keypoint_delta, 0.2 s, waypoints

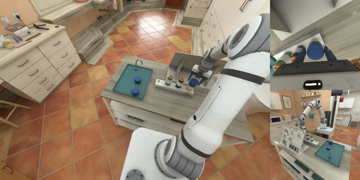R 437 567 483, 0 100 -1, 77 -1 -64, 64. Camera 1551, 0 81 58, 100 0 0

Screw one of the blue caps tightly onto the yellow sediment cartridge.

R500500500511500491490500507
